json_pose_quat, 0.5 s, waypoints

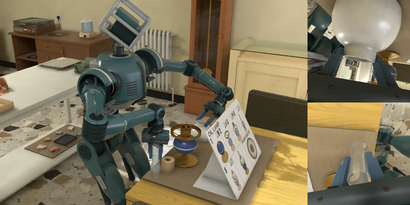R 323 -187 117, 0 1 -100, -96 -29 0, 31. L 359 267 97, -40 -68 -62, 87 -50 -1, 58. Base. Camera 939 -1313 894, -45 81 -38, 87 49 0
{"right": {"position": [0.323, -0.187, 0.117], "rotation": [0.001, -0.804, 0.595, 0.002], "gripper": 0.031}, "left": {"position": [0.359, 0.267, 0.097], "rotation": [0.215, 0.778, 0.452, -0.380], "gripper": 0.058}, "base": [0.000, 0.000, 0.000]}

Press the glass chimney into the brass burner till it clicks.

{"right": {"position": [0.323, -0.187, 0.161], "gripper": 0.020}, "left": {"position": [0.358, 0.267, 0.142], "gripper": 0.045}}
